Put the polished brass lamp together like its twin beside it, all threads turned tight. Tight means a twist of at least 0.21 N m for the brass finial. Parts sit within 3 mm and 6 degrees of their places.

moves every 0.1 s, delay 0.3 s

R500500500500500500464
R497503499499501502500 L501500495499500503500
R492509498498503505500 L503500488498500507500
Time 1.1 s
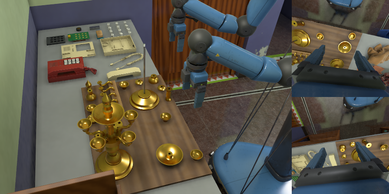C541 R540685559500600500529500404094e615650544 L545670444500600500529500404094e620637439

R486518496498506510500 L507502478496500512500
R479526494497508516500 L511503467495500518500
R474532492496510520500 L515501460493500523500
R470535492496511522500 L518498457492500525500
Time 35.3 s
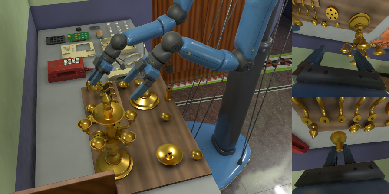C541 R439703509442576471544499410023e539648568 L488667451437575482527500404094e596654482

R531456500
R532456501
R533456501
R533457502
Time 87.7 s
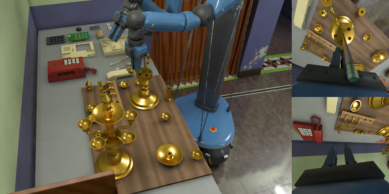C541 R460676557450575457566500425026e537680625 L492683505500600500565500424010e564635539

L500505499501498501500
L500505500
L500505500500500500500
L500505500
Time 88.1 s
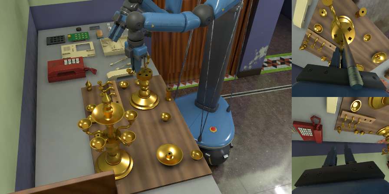C541 R460676557450575457566500425026e537680625 L492684505500600500566500425010e564635539

L500505500
L500507500
L500506500
L500505500
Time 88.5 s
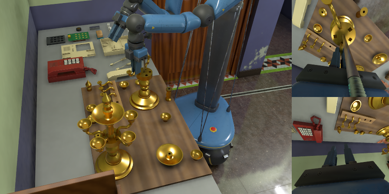C541 R460676557450575457566500425026e537680625 L492687505499600500567501425010e564635538

L500503500
hold
hold
L500500500500500500516
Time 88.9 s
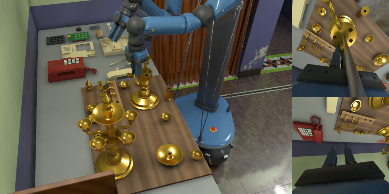C541 R460676557450575457566500425026e537680625 L492689504499600500567501425010e564636539

hold
hold
hold
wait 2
R500501499500500500504 L500499500
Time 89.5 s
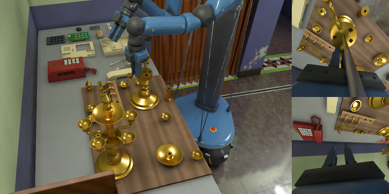C541 R460676557450575457566500425026e537680625 L492689504499600501567501425012e564636538

R499506496502502498500 L500491500
R498513491504504495500 L500483500
R497522485507506491500 L502481498
R497530479510508487500 L506483494
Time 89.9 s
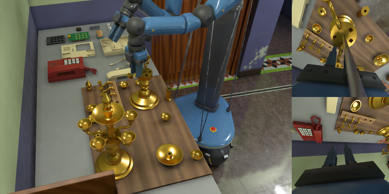C541 R460676557450575457566500425026e537680625 L492690504499600500567501425026e564636539

R496535475511510484500 L514486485500500500500
R496537473511511483500 L522490475498499502500
R497537472510511483500 L529495467494498506500
R498536473509511483500 L535498464490496511500
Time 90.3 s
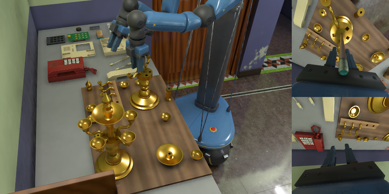C541 R459687549460587472557500418030e531678617 L494681503499600500567501425026e564635538

R498536473508511482500 L537499464485495515500
R498535473507510482500 L536500465482494517500
R498532476506509484500 L535500467482494517500
R498529479505508486500 L535500469482494516500
